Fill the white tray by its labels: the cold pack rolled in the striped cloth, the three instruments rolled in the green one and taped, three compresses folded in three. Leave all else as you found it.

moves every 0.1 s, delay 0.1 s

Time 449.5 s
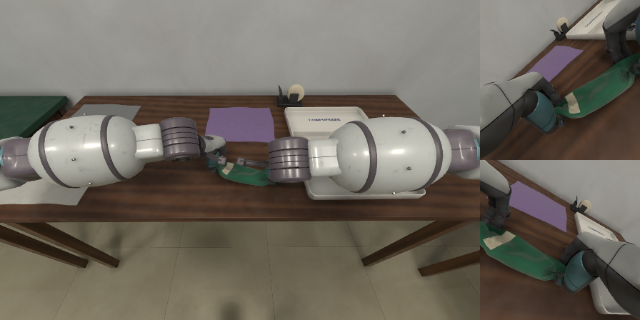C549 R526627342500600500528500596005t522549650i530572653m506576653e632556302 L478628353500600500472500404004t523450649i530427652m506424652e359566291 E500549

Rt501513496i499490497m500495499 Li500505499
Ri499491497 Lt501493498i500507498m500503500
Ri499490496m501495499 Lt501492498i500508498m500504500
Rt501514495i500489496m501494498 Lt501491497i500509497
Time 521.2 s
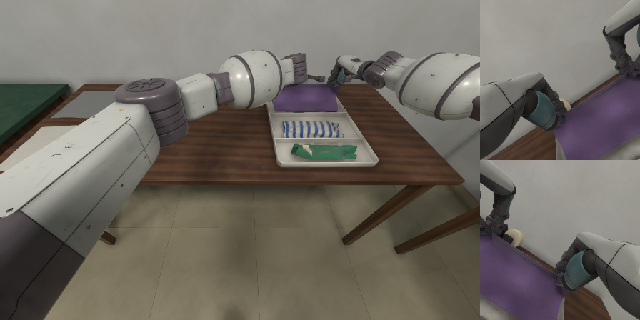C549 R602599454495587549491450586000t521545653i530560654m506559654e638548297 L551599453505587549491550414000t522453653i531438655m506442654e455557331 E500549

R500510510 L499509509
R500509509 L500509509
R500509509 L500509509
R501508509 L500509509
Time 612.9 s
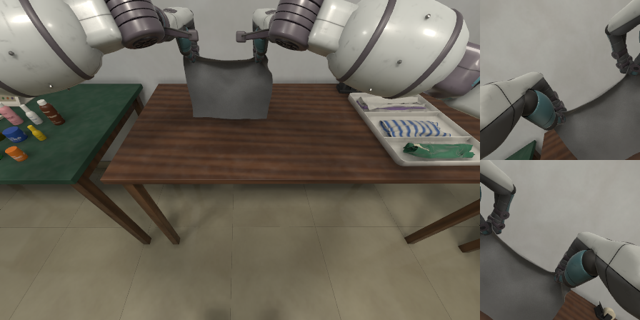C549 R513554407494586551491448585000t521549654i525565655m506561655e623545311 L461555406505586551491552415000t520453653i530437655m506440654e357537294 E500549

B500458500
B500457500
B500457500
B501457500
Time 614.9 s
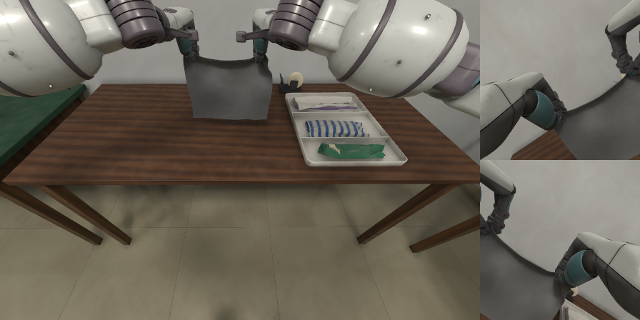C549 R513555407494586551491448585000t521549654i525565655m506561655e621545310 L461555406505586551491551415000t520453653i530437655m506440654e356537294 E500549

B500471500
B500473500
B501475500
B501477500
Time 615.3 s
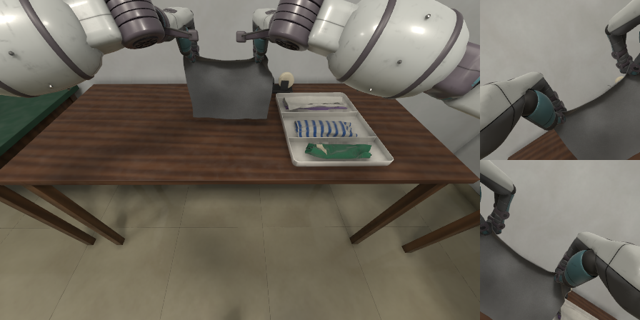C549 R513555407494586551491448585000t521549654i525565655m506561655e622545310 L461555406505586551491551415000t520453653i530437655m506440654e357537294 E500549

B500478500
B500480500
B500482500
B500484500
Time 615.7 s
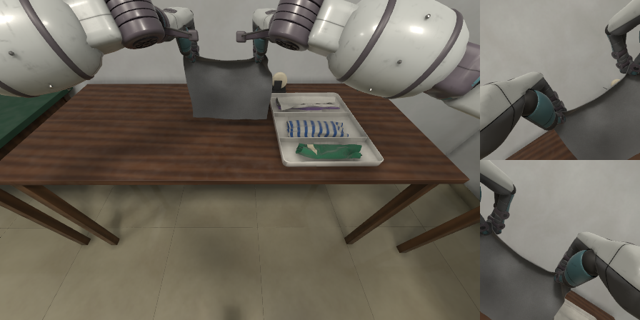C549 R513555407494586551491448585000t521549654i525565655m506561655e622545311 L461555406505586551491551415000t520453653i530437655m506440654e356537294 E500549

B500486500
B500488500
B500491500
B500493500
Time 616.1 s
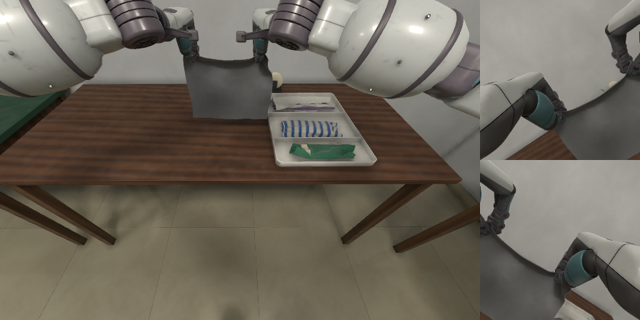C549 R513555407494586551491448585000t521549654i525565655m506561655e622545310 L461555406505586551491551415000t520453653i530437655m506440654e357537294 E500549

B500495500
B500496500
hold
hold
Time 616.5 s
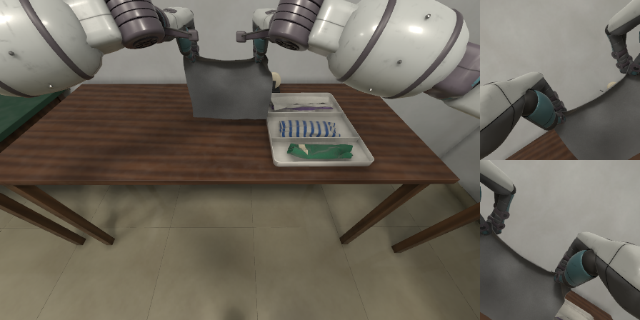C549 R513555407494586551491448585000t521549654i525565655m506561655e623545311 L461555406505586551491551415000t520453653i530437655m506440654e357537294 E500549

hold
hold
R503499502 L503499502
R508499506 L508498505
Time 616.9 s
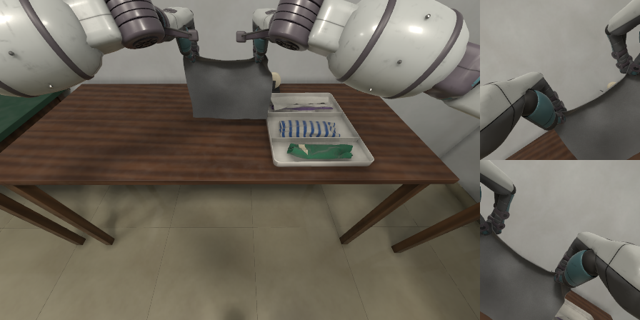C549 R513555407494586551491448585000t521549654i525565655m506561655e623545311 L461555406505586551491551415000t520453653i530437655m506440654e358537294 E500549

R514498510 L514498510
R518497512 L518497513
R521496515 L520497514
R523496516 L521496515e520495518
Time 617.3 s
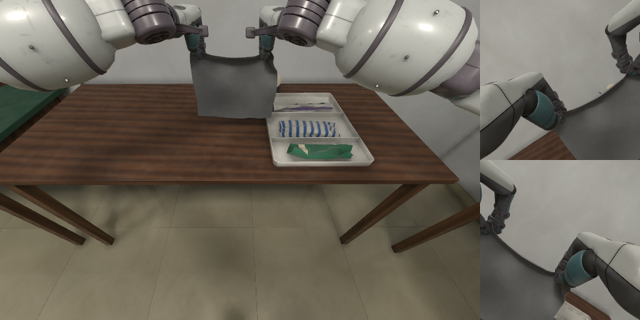C549 R519554411494586551491448585000t521549654i525565655m506561655e625545309 L467554410505586551491551415000t520453653i530437655m506440654e362537298 E500549

R523496516e510495492 L522496516
R523495516500500500500 L522496516500500500500
R522496516 L522497515
R522498516 L522498515
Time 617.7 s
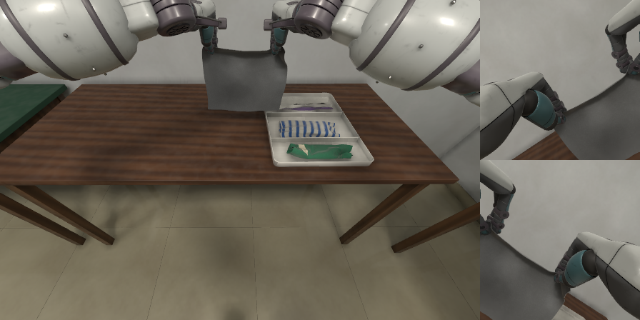C549 R528552418494586551491449585000t521549654i525565655m506561655e628543306 L476552416505586551491551414000t520453653i530437655m506440654e370535306 E500549

R522498516 L522497516500500500500
R523497516 L522497516
R523497516499500500500e506495495 L522497515e522495514
R523497515 L522498515500500500500
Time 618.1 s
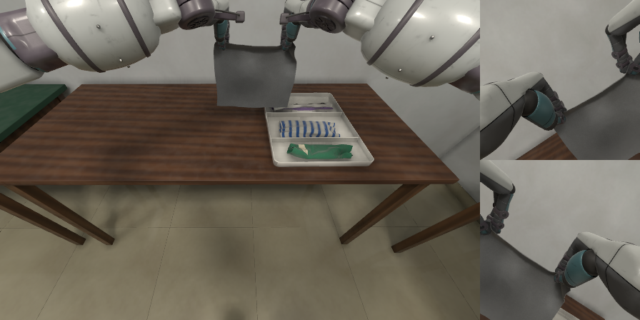C549 R537551424494586551491449586000t521549654i525565655m506561655e631543304 L485551423505586550491550414000t520453653i530437655m506440654e379535313 E500549

R523497515 L522497516
R523498516 L522498516
R523499517 L522499516t502488496i499510496
R522499517 L522499516e523496511
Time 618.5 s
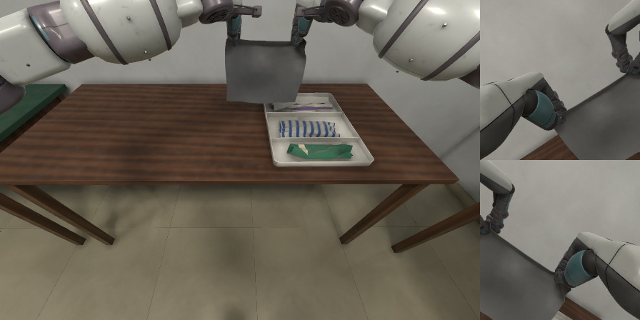C549 R545550430494587550491450586000t521549654i525565655m506561655e633542302 L493550429505587550491550414000t520453653i530437655m506440654e389533319 E500549

R522499516 L522499516500500500500
R523499515e502495499 L522498515t503486496i499512496m500504498
R523500515 L523500515t503484495i498513495m501505498
R524499516 L523500516t503481493i498515494m501506497
